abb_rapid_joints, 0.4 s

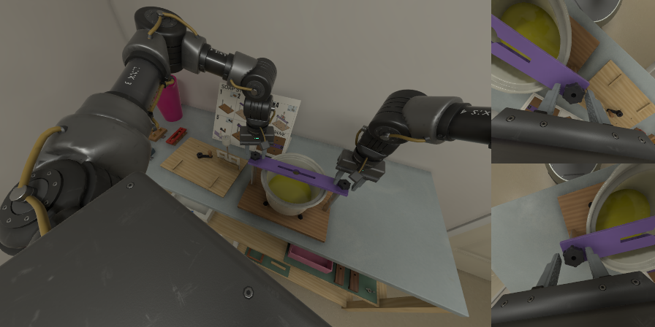R joints 107 -5 -128 78 -55 25 -15, 565 -23 218, 0 0 -100, -18 98 0, 47. L joints 104 39 -116 110 -70 5 16, 494 285 217, 0 0 -100, -59 81 0, 47. Torso joints 878. Base. Head 37 51. Camera 111 47 719, 51 38 -78, 60 -80 0
T_ROB_R: MoveAbsJ [107.3,-5.2,-127.6,78.0,-54.7,24.6,-15.4], vmax, fine, tool0;
T_ROB_R: g_MoveTo 46.6;
T_ROB_L: MoveAbsJ [104.2,38.8,-115.9,110.1,-70.3,4.8,15.6], vmax, fine, tool0;
T_ROB_L: g_MoveTo 47.5;
Set_torso [878.3];
Set_base [0.0,0.0,0.0];
Set_head [36.7,50.8];

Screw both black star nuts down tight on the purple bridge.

T_ROB_R: MoveAbsJ [107.7,-5.4,-128.4,78.4,-53.6,24.7,-67.4], vmax, fine, tool0;
T_ROB_L: MoveAbsJ [103.9,38.8,-115.6,110.0,-70.5,4.6,68.4], vmax, fine, tool0;
Set_torso [879.5];
